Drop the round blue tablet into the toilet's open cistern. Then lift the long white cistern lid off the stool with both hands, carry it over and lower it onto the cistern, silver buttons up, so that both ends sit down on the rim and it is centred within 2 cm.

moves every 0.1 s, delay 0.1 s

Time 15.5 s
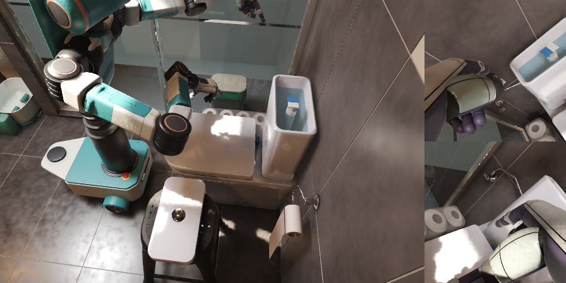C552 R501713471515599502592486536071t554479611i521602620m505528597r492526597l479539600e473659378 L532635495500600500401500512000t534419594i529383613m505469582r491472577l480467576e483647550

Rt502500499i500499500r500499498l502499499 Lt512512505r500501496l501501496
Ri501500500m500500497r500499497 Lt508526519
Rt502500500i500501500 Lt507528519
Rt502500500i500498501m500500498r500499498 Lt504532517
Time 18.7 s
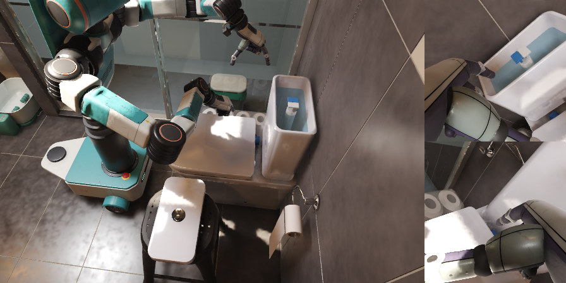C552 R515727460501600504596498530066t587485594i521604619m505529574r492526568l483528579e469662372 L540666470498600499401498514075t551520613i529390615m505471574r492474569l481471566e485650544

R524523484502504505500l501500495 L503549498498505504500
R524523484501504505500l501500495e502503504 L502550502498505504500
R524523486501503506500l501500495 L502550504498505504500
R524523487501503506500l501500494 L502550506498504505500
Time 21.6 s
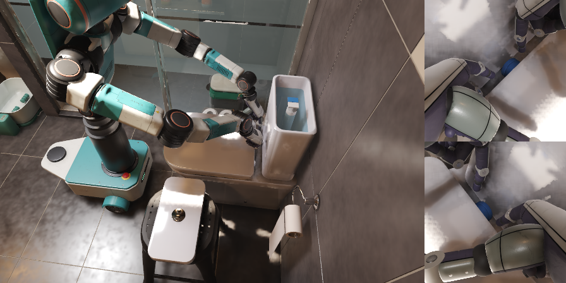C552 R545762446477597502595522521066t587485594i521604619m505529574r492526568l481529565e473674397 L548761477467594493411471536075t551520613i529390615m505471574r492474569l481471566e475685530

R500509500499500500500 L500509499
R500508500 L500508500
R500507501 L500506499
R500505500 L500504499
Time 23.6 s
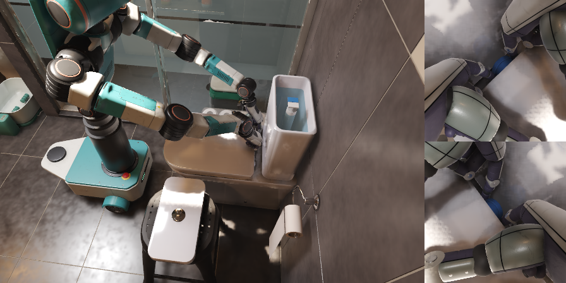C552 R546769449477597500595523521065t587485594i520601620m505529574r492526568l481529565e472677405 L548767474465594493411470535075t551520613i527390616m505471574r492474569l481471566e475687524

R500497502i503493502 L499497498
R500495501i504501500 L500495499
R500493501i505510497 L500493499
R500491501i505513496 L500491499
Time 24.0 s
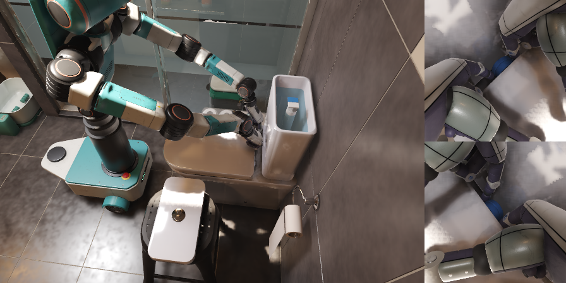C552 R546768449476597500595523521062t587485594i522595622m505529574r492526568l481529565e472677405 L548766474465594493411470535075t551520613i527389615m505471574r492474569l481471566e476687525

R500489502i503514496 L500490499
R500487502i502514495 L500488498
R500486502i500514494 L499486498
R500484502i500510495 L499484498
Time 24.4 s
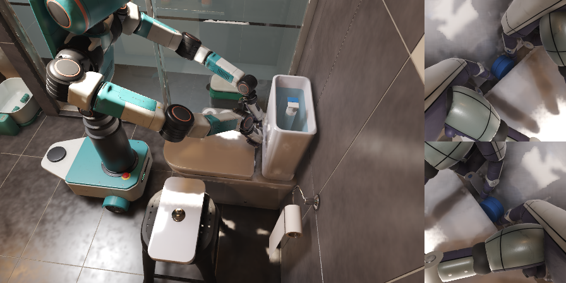C552 R546763449476597500595523520068t587485594i522606618m505529574r492526568l481529565e473675402 L548762474465594493411470534075t551520613i525390615m505471574r492474569l481471566e476686527

R499483503i500503499 L499483498499501500500
R499483502i503493503 L499483498
R498485502 L498484498
R497487502i503495502 L498487498e502494507
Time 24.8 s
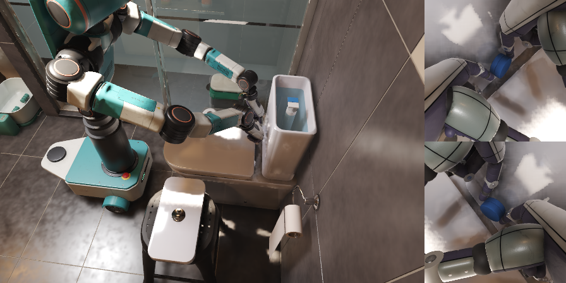C552 R546757449477597500595523520068t587485594i519607618m505529574r492526568l481529565e474671398 L547755474465594493411470534075t551520613i525391616m505471574r492474569l481471566e476684530

R498490502 L498490499
R499493501i502501500e502494497 L498493499
Re502495499
hold
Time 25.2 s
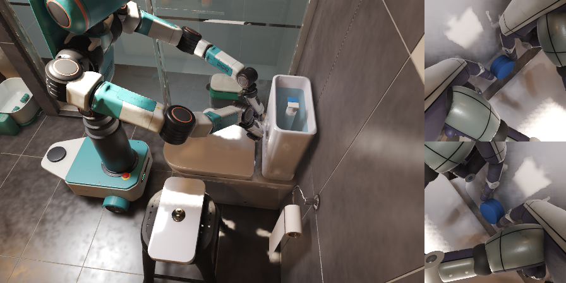C552 R545754449477597500595523521065t587485594i520601619m505529574r492526568l481529565e475669395 L547752474465594493411470535075t551520613i526390616m505471574r492474569l481471566e476683533

L500499499
hold
hold
hold
hold
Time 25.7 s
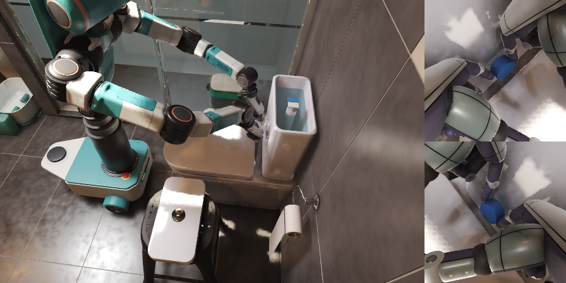C552 R545754449476597500595523521065t587485594i520601620m505529574r492526568l481529565e475668395 L547752474465594493411470535075t551520613i526390616m505471574r492474569l481471566e476683533

hold
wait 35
R500496501 L499496498
R499492500 L497492497
R498489499 L496489496
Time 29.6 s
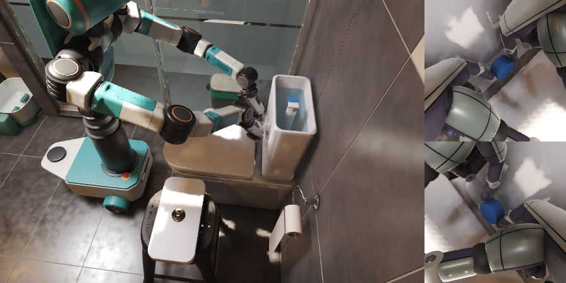C552 R545753449476597500595523521065t587485594i520601620m505529574r492526568l481529565e475668395 L547752474465594493411470535075t551520613i526390616m505471574r492474569l481471566e476682533

R497487499 L496487495
R497484500 L495484494
R497481499500499499500 L494481493499501499500
R496478498500499498500 L493478492
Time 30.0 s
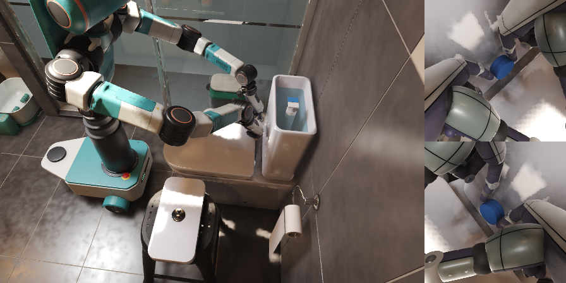C552 R544748448477597500595523520065t587485594i519601620m505529574r492526568l481529565e476665391 L545747473465594493411470534075t551520613i525390616m505471574r492474569l481471566e476681535

R494476496501499498500 L493476492499501498500
R493473495501499498500 L493473490
R494470494500499498500e499481481 L493470489499502498500
R494468493500499498500e499479481 L493467488499502497500
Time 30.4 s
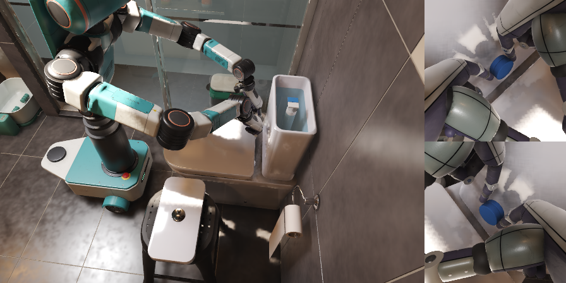C552 R542739446479598500596520520065t587485594i519600620m505529574r492526568l481529565e475660383 L543737470468594492410472534075t551520613i524390616m505471574r492474569l481471566e476679538

R494466491500499497500e497480479 L493466487499501497500
R494465490500499497500e495481479 L494465486499501498500
R495464490500499497500e495481481 L494465486499502498500
R496464490500499497500e494481482 L494464486499502497500
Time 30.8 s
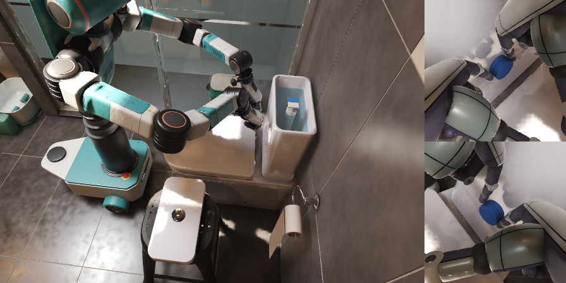C552 R540725441483599499597516520065t587485594i519600620m505529574r492526568l481529565e474651374 L540724465472596492409476534075t551520613i524390616m505471574r492474569l481471566e477676540

R495465490e494481483 L494465486499502497500
R495464490500498498500 L495464486499501497500
R495465490500498497500 L494465486499501497500
R495464490500499497500 L495464486499502497500e509485496
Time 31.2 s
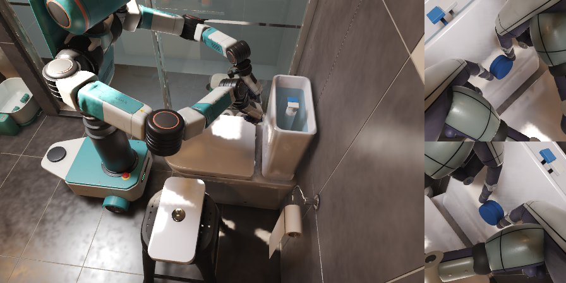C552 R538710436487599498597513520065t587485594i519600620m505529574r492526568l481529565e471643366 L538709460476597492408480534075t551520613i524391616m505471574r492474569l481471566e480671540

R495464490500499497500 L495464486499502498500
R496465490500499497500 L495464486499502498500
R497465490500499498500e492481489 L495465485499501497500
R499465489500499498500 L498465485499501497500
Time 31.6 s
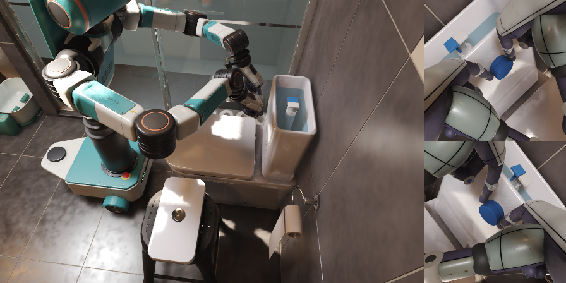C552 R536695431492600498598508520065t587485594i519600620m505529574r492526568l481529565e467637360 L537694455480597491408484535075t551520613i524391616m505471574r492474569l481471566e484665537

R503465489500499497500 L502465485499502497500
R509468488500499497500 L508468484499502497500
R515471488500498497500 L514471484
R523477489 L522477485500502498500
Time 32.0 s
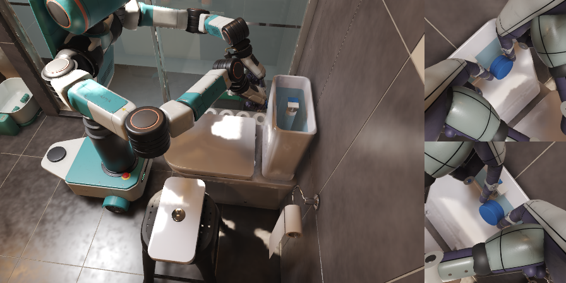C552 R538681425496600498598505520065t587485594i519600620m505529574r492526568l481529565e464630356 L538680449484598490407488535075t551520613i524391616m505471574r492474569l481471566e488659532

R529484491500499499500e507494510 L528484486
R533491493e511496515 L532491489499501499500
R534496494e513500518 L533496490
R533502495e514504520 L533501491
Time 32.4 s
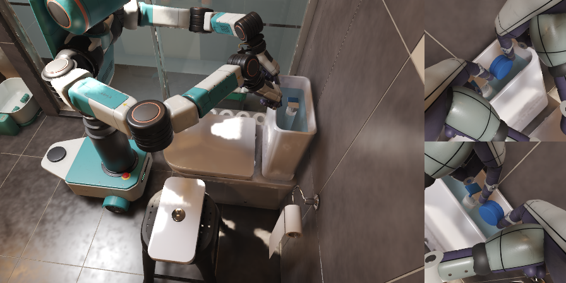C552 R550675420497600498598503520065t587485594i519600620m505529574r492526568l481529565e467628360 L550674444485598491407489535075t551520613i524391616m505471574r492474569l481471566e492653522

R531506496e513506520 L531506491
R525512497 L525512493
R518518499 L518517494
R512520500 L511519496
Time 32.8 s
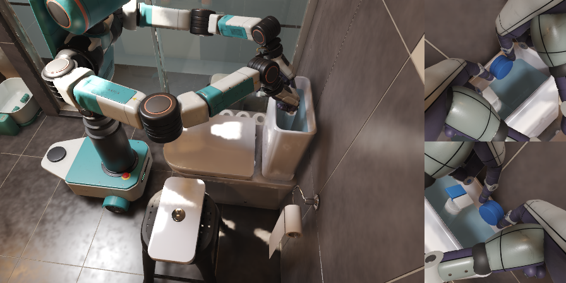C552 R563678418497600498598504520065t587485594i519600620m505529574r492526568l481529565e472630368 L563677441485598490407489534075t551520613i524391616m505471574r492474569l481471566e493650513

R506518501 L505518497
R502516502 L501516497
R500513502 L500513497
R500510502 L499510498
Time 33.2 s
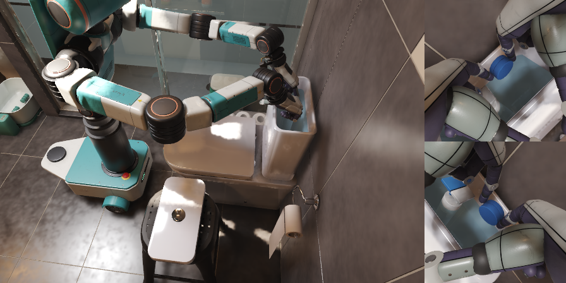C552 R567686417497600498598503520065t587485594i519600620m505529574r492526568l481529565e473635370 L567685441486598490407490534075t551520613i524391616m505471574r492474569l481471566e493653510

R500506503 L499506498
L499502498
R499500503
hold
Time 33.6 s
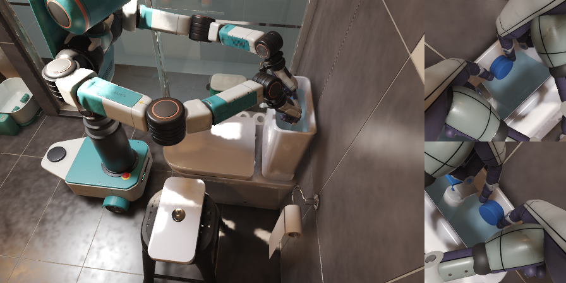C552 R567689417497600497598503520065t587485594i519600620m505529574r492526568l481529565e474637370 L567688441486598490407490534075t551520613i524391616m505471574r492474569l481471566e493655510

hold
hold
Re500508501
Re501518502
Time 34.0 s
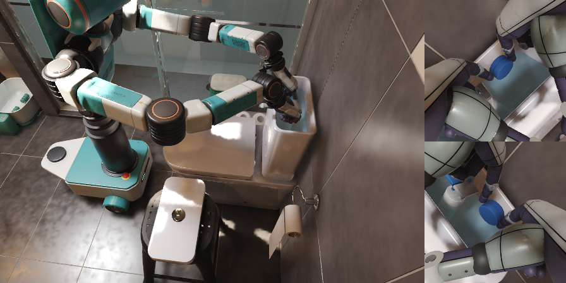C552 R567689417497600497598503520065t587485594i519600620m505529574r492526568l481529565e474637370 L567688441486598490407490534075t551520613i524391616m505471574r492474569l481471566e493655510

Re501523503
Re500524504
Re500523506
Re500523507
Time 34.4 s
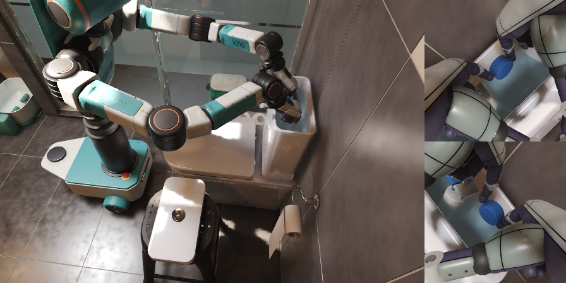C552 R567689417497600498598503520065t587485594i519600620m505529574r492526568l481529565e473645371 L567688441486598490407490534075t551520613i524391616m505471574r492474569l481471566e493655510

Re501523509
Re500523510
Re500522512
Re500521514
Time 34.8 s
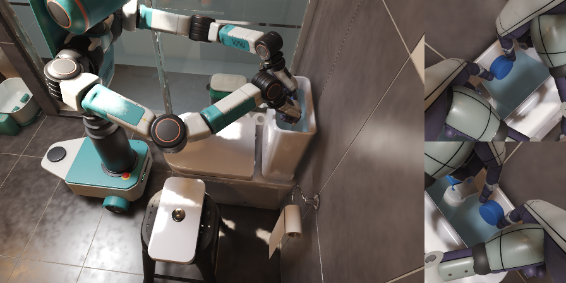C552 R567689417497600498598503520065t587485594i519600620m505529574r492526568l481529565e473655374 L567688441486598490407490534075t551520613i524391616m505471574r492474569l481471566e493655510

R500499501e500517512 L499499499
R499499498e499510505 L499499502
R498499494 L500499505
R498499491 L500498506
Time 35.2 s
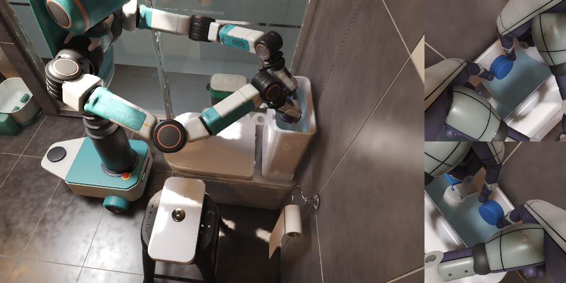C552 R567689416497600498598503520065t587485594i520601620m505529574r492526568l481529565e473662378 L567688441486598490407490535075t551520613i526391616m505471574r492474569l481471566e493655511

R499499490 L500498506
R499497491 L500496505
R498493493 L499492503
R496486494 L498486502
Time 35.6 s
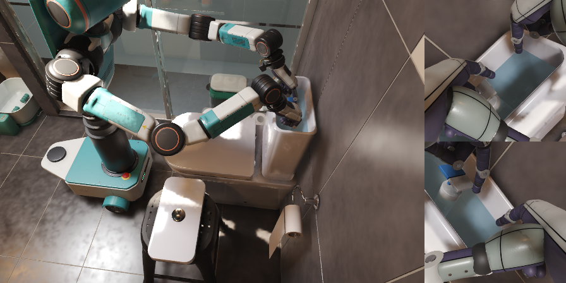C552 R566689413497600498598503521066t587485594i522604619m505529574r492526568l481529565e472662376 L567687443486598490407490536075t551520613i529390616m505471574r492474569l481471566e492655512

R492478493 L494479501e503488505
R487467490 L489469500
R482462485501502501500 L484464498499499501500
R477467478506506503500 L478468494495495504500
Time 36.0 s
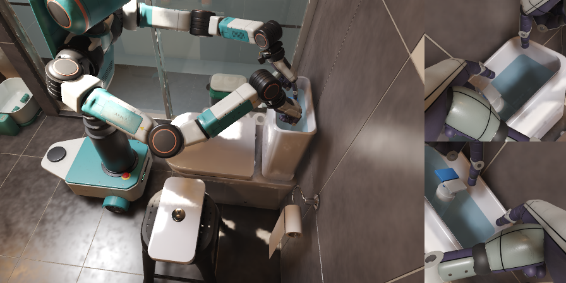C552 R563680409498600498598503521066t587485594i522604619m505529574r492526568l481529565e471659372 L565678444486598490407490535075t551520613i529390616m505471574r492474569l481471566e493651515

R472478473510510505500 L473477490491491506500
R469489469512512506500 L469487487490489506500
R467496468513512506500 L467494484490489507500
R467501467513512506500 L466500483490489507500
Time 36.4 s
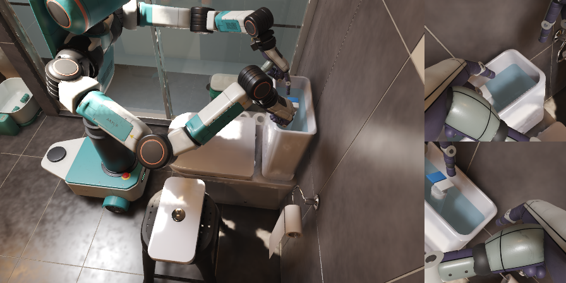C552 R551669399492599511599507508066t587485594i522604619m505529574r492526568l481529565e464659361 L553668439481596477404487526075t551520613i529390615m505471574r492474569l481471566e493651518

R467503467513513506500e468510470 L467503483489489507500
R466505467513513506500 L467507484489489507500
R466507467513512506500 L467509483489489507500
R467510468513512506500 L467512483490489507500
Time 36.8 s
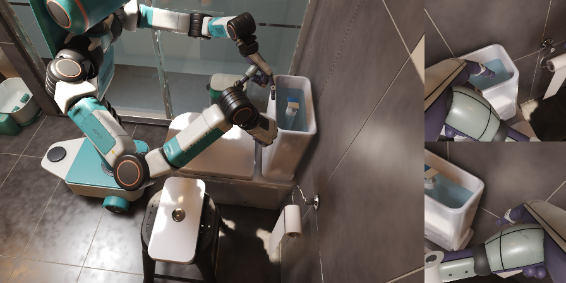C552 R536670385489594532599515491066t587485594i522604619m505529574r492526568l481529565e450664348 L538669431477588459403480512075t551520613i529390615m505471574r492474569l481471566e490659520

R468512468512512506500 L468515483490489507500e492522501
R468514468512512506500 L469517484490489507500
R468516469513512505500 L470518485489489506500
R469518470513513505500 L470519485489489506500
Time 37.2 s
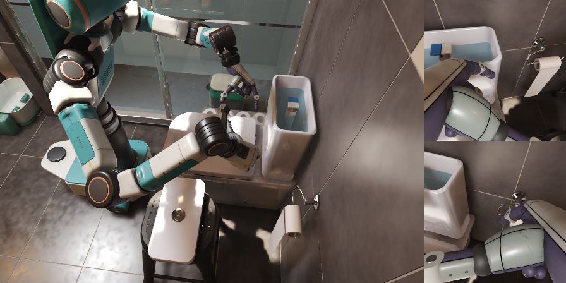C552 R522675371489585552594526477066t587485594i522604619m505529574r492526568l481529565e433668338 L525675423477578442404471499075t551520613i529390615m505471574r492474569l481471566e487670520

R469520471513513506500 L470521485490489507500
R469521471512512506500 L471523485490490507500
R469522471512512506500 L471524485489490507500
R470524472513512506500 L472524486489489506500
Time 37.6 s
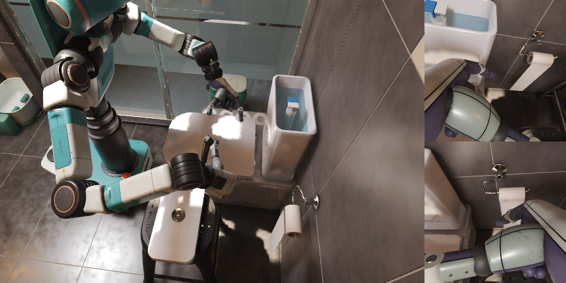C552 R509684359495572569585539466066t587485594i522604619m505529574r492526568l481529565e413670332 L512684416481565427409461489075t551520613i529390615m505471574r492474569l481471566e480683519

R470525472513512506500 L472525486490489506500
R470526472512512506500 L472526486490489507500e473529494
R470526473512512506500 L472526486490489507500e471528494
R470526473512512506500 L472526487490489506500e467529493
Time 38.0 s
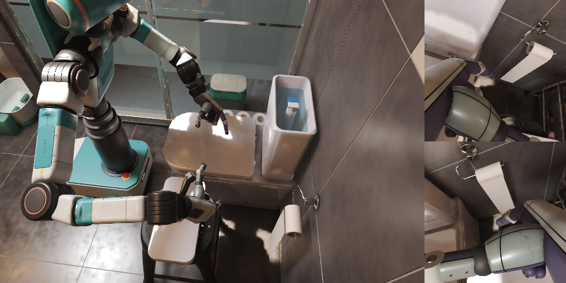C552 R496694347504557582574553460066t587485594i522604619m505529574r492526568l481529565e395670330 L500695409489551415416450481075t551520613i529390615m505471574r492474569l481471566e468697516

R470526473513512506500 L473526486489489506500e464529492
R470526474513513506500 L473526486489489506500e462527492
R470527475512512506500 L473527487490489506500e459524492
R471528475512512505500 L474528487490489507500e457522492
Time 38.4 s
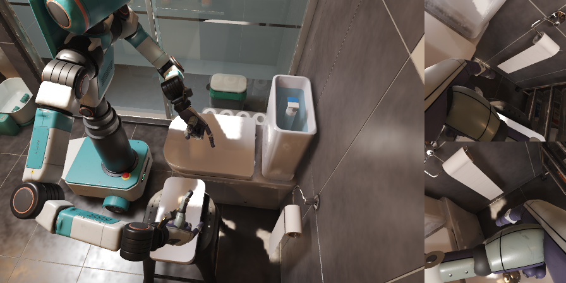C552 R483705335516541590561567458066t587485594i522604619m505529574r492526568l481529565e384677335 L488706403500536407425439476075t551520613i529390615m505471574r492474569l481471566e453709513

R473529477512512505500 L476529488490489507500e457519493
R476529480511511505500 L478528489491490506500e459515494
R480526483509509505500 L481525491492491504500e464511495
R484522486507507504500 L485521492494493503500
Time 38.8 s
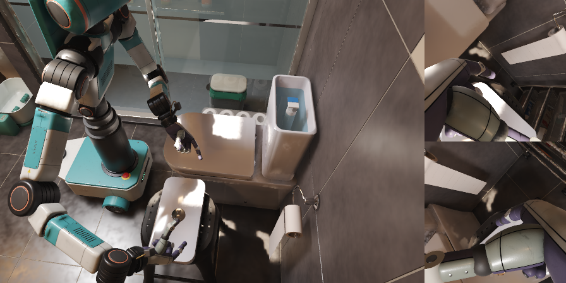C552 R472717325531526592548579462066t587485594i522604619m505529574r492526568l481529565e378682339 L478718397512522403435428475075t551520613i529390615m505471574r492474569l481471566e434718510

R487519489504504502500 L489518494496496502500
R491514493 L492513496
R495508496500500500500 L495508498
R498503498 L498503499
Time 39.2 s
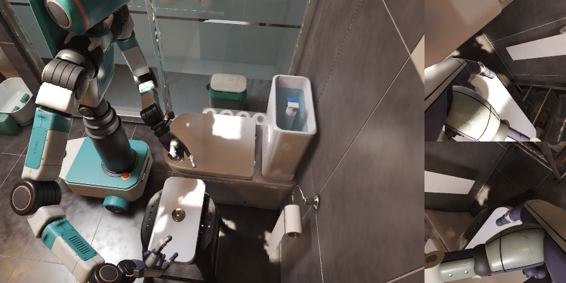C552 R466725320536521591543583464066t587485594i522604619m505529574r492526568l481529565e378684341 L473726394519516403439424476075t551520613i529390615m505471574r492474569l481471566e425720509

hold
R500500500
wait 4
L501500501
hold
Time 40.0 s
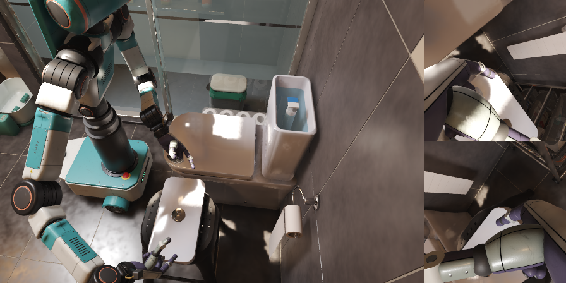C552 R466726319536521591543583464066t587485594i522604619m505529574r492526568l481529565e378684341 L473726394518517403439424476075t551520613i529390615m505471574r492474569l481471566e424720508

L500500500
hold
Lt501501499l501500500
Lt507493500i500496498m500499504l501500500
Lt529461496i499490495m500488527r499496515l500499503
Lt535420480i499479486m499441549r496470542l496489522
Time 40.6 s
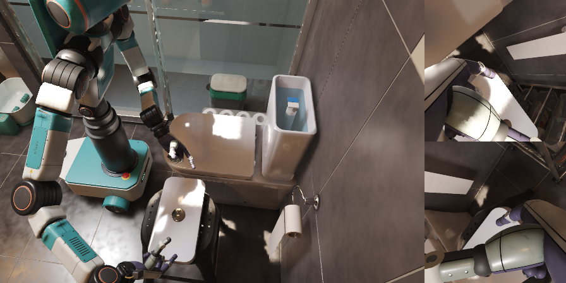C552 R466726319536521591543583464066t587485594i522604619m505529574r492526568l481529565e378684341 L473727394518517403439424476075t553520613i529389615m505471575r492474569l481471566e424720508

Lt508395464i498478483m499399531r492419543l486454537
Lt477411465i498484486m499396495r492395511l484421520
Lt471451480m500437479r495419488l483422494
Lt480483494i500494494r499462481l488452480
